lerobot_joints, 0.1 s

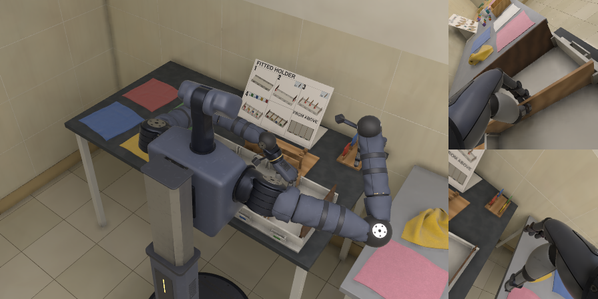R joints 59 70 -24 115 -107 97 -148, 485 -370 319, 0 0 -100, 100 0 0, 96, tips 15 -12 123, 21 106 124, 4 106 125, -13 107 122, -28 104 102. L joints 75 13 -94 101 78 -45 -2, 386 -141 65, -3 -5 -100, 1 100 -5, 0, tips 15 -38 124, 24 -53 126, 7 -53 125, -10 -43 56, -22 -42 51. Torso joints 679. Base. Camera -742 -638 1336, 62 43 -66, 59 -81 2
{"right_j1.pos": 59.5, "right_j2.pos": 69.8, "right_j3.pos": -24.3, "right_j4.pos": 115.0, "right_j5.pos": -107.1, "right_j6.pos": 97.3, "right_j7.pos": -148.0, "right_grip.pos": 100, "right_thumb_x.pos": 14.9, "right_thumb_y.pos": -12.0, "right_thumb_z.pos": 123.1, "right_index_x.pos": 21.1, "right_index_y.pos": 105.6, "right_index_z.pos": 124.2, "right_middle_x.pos": 3.9, "right_middle_y.pos": 106.3, "right_middle_z.pos": 125.3, "right_ring_x.pos": -12.6, "right_ring_y.pos": 106.7, "right_ring_z.pos": 121.6, "right_little_x.pos": -28.2, "right_little_y.pos": 104.4, "right_little_z.pos": 102.2, "left_j1.pos": 75.2, "left_j2.pos": 13.4, "left_j3.pos": -94.4, "left_j4.pos": 101.3, "left_j5.pos": 77.6, "left_j6.pos": -45.3, "left_j7.pos": -2.3, "left_grip.pos": 0, "left_thumb_x.pos": 15.4, "left_thumb_y.pos": -37.6, "left_thumb_z.pos": 123.6, "left_index_x.pos": 23.7, "left_index_y.pos": -52.8, "left_index_z.pos": 125.6, "left_middle_x.pos": 7.1, "left_middle_y.pos": -53.0, "left_middle_z.pos": 124.8, "left_ring_x.pos": -10.2, "left_ring_y.pos": -43.2, "left_ring_z.pos": 56.0, "left_little_x.pos": -22.0, "left_little_y.pos": -41.5, "left_little_z.pos": 50.8, "t1.pos": 679.1, "forward.pos": 0.0, "left.pos": 0.0, "turn_left.pos": 0.0}

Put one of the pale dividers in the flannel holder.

{"right_j1.pos": 59.5, "right_j2.pos": 69.7, "right_j3.pos": -24.3, "right_j4.pos": 114.9, "right_j5.pos": -107.1, "right_j6.pos": 97.4, "right_j7.pos": -148.1, "right_grip.pos": 100, "right_thumb_x.pos": 14.9, "right_thumb_y.pos": -12.0, "right_thumb_z.pos": 123.1, "right_index_x.pos": 21.1, "right_index_y.pos": 105.6, "right_index_z.pos": 124.3, "right_middle_x.pos": 3.9, "right_middle_y.pos": 106.3, "right_middle_z.pos": 125.3, "right_ring_x.pos": -12.6, "right_ring_y.pos": 106.7, "right_ring_z.pos": 121.6, "right_little_x.pos": -28.2, "right_little_y.pos": 104.3, "right_little_z.pos": 102.2, "left_j1.pos": 75.1, "left_j2.pos": 13.4, "left_j3.pos": -94.5, "left_j4.pos": 101.3, "left_j5.pos": 77.7, "left_j6.pos": -45.5, "left_j7.pos": -2.3, "left_grip.pos": 0, "left_thumb_x.pos": 14.9, "left_thumb_y.pos": -37.1, "left_thumb_z.pos": 123.6, "left_index_x.pos": 22.8, "left_index_y.pos": -53.4, "left_index_z.pos": 125.7, "left_middle_x.pos": 7.5, "left_middle_y.pos": -53.5, "left_middle_z.pos": 124.8, "left_ring_x.pos": -10.6, "left_ring_y.pos": -42.7, "left_ring_z.pos": 55.7, "left_little_x.pos": -21.4, "left_little_y.pos": -41.7, "left_little_z.pos": 51.6, "t1.pos": 678.9, "forward.pos": 0.0, "left.pos": 0.0, "turn_left.pos": 0.0}
